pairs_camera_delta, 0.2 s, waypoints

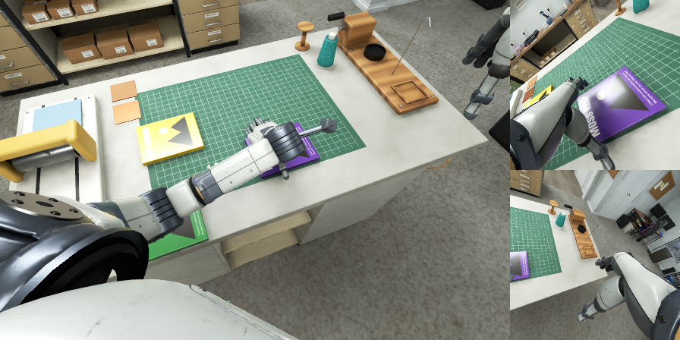R 310 -125 357, 0 50 86, 42 -79 46, 96, tips 15 -12 123, 21 106 124, 4 106 125, -13 107 122, -28 104 102. L 50 -45 670, 9 48 87, 34 81 -48, 96, tips 15 36 106, 21 -130 107, 4 -130 108, -13 -131 105, -31 -124 85. Camera 592, 0 -50 -86

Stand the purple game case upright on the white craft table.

R: position x=+0 y=+0 z=+0 | L: position x=-6 y=-14 z=+11 rotation rx=+0.1 ry=+0.1 rz=+0.0 thumb thumb_x=+0 thumb_y=+0 thumb_z=+0 index index_x=+0 index_y=+0 index_z=+0 middle middle_x=+0 middle_y=+0 middle_z=+0 ring ring_x=+0 ring_y=+0 ring_z=+0 little little_x=+0 little_y=-1 little_z=-1
